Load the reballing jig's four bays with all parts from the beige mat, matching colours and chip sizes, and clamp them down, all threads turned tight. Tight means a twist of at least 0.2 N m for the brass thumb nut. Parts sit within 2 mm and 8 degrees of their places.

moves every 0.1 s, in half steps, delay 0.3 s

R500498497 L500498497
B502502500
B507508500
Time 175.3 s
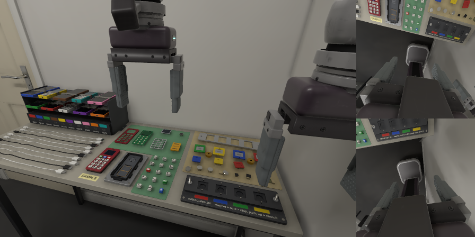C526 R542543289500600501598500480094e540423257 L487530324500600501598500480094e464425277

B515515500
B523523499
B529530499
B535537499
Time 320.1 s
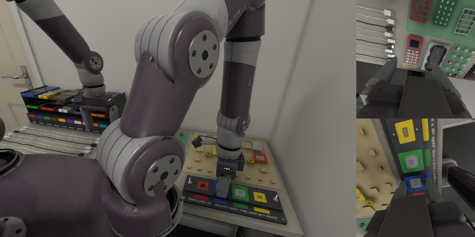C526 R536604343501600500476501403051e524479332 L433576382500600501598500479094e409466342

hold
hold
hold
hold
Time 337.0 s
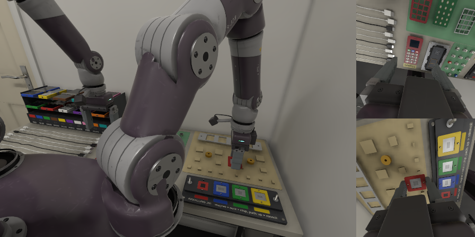C526 R548596362502600501475502403051e522480335 L434576382500600501598500479094e410466343

R432504458
R454514470
R471524481e495516506 Le501500501
R484526491e503518508
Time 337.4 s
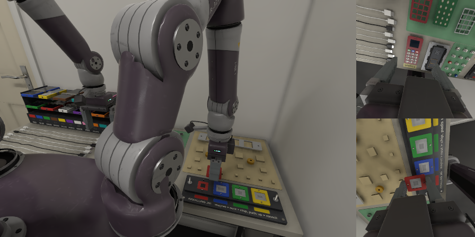C526 R529597350502600501476501403051e513474331 L433576382500600501598500479094e410466343

R494520497e506516511
R497512497e506508508
Re501502501
R499498499
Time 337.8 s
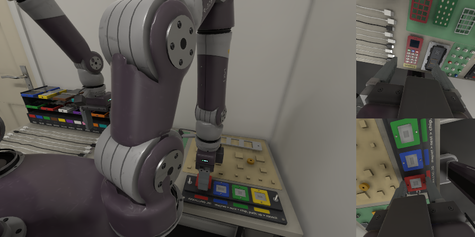C526 R522601346501600501476501403051e511476332 L434576382500600501598500479094e410466343

hold
hold
hold
hold
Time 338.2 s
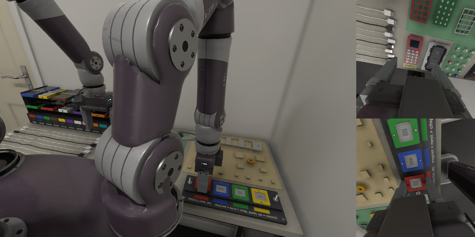C526 R522603346501600501476501403051e512478333 L434576382500600501598500479094e410466343

hold
R499500499
R500502500500498500500
R500504500
R499504499
R499504499
R499506499
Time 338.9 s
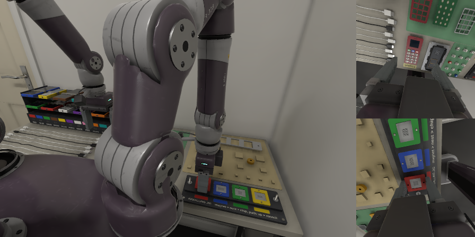C526 R522603346501600501477501403051e512478333 L433576382500600501598500479094e410466343

R499506499
R499504499
hold
hold
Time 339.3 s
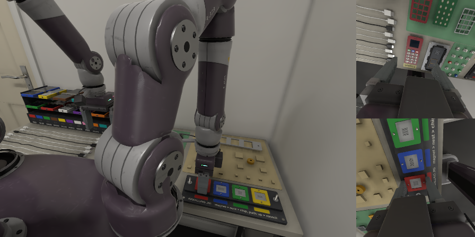C526 R522605346501600501477501403051e513479334 L433576382500600501598500479094e410466343

hold
R499498499500500500510
R499498499500500500504
hold
hold
